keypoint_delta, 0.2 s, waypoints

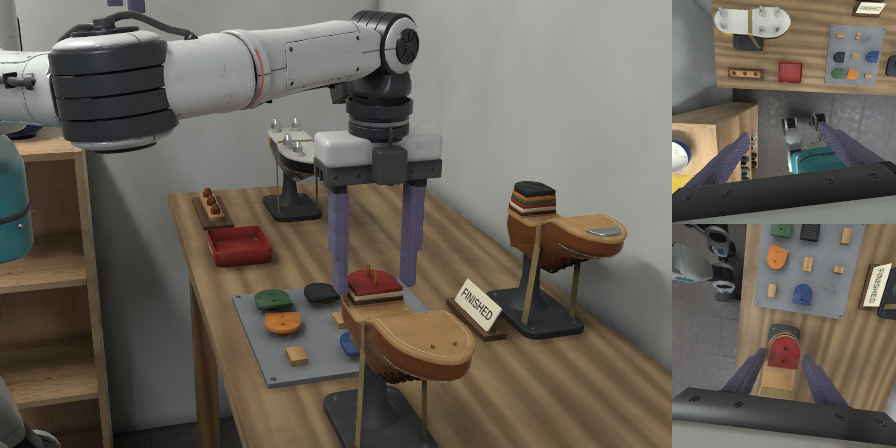R 49 358 808, 1 100 1, 95 -1 30, 69. L -331 101 1286, 0 100 0, 47 0 -88, 128. Camera 531, 1 34 94, 100 -2 0

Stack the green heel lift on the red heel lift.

R500498500 L500500500
